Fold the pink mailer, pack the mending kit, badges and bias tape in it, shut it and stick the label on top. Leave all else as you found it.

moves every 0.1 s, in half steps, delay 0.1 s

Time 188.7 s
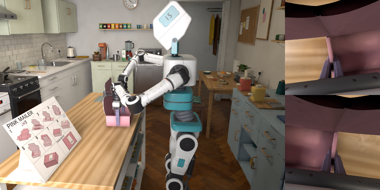C517 R463659669499600500507500600009e496555726 L459659609500600500507500600009e490601542

R502512501499500498500
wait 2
R502508501
R498502501 L492500502
R476496502 L470494504
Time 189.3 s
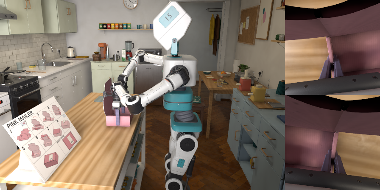C517 R463659669499600500507500600009e496556727 L459659610500600500507500600009e489601542

R449488501 L445488504
R436490500 L432490501500500500500
R434498501500500500500 L432498501e482478527
R434508501 L433506503
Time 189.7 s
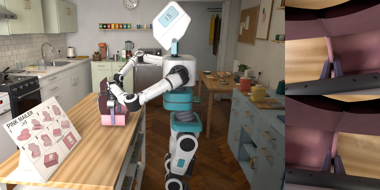C517 R453658670500600500508500600009e494558724 L449657610501600500508500600009e487599546

R440512501 L438512502
R465510501 L463510501
R489506499
R499504498500500500500
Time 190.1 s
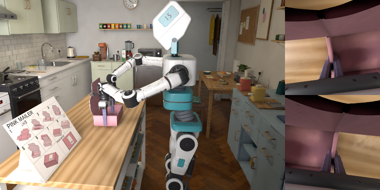C517 R442659670500600500508500600009e491562719 L437659611500600500508500600009e484596552

hold
R501504498499500498527 L500502500500500500527
hold
hold
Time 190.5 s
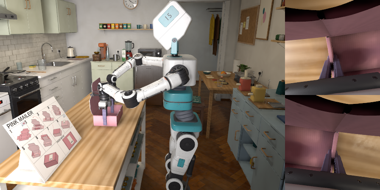C517 R442659670499600500508500600009e491562719 L437659611500600500508500600009e484596552

hold
R500500500
L500500500
R500492500 L500494500
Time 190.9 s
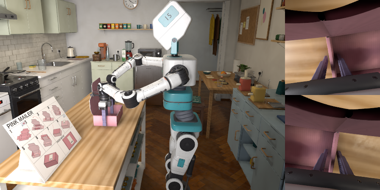C517 R442660670500600500508500600036e491562718 L437659610500600500508500600036e484596552

R499460498e502476501 L501464498
R501426496e508456506 L501428496
R501412498e511452510 L501414496
R503420503e511460510 L501420496
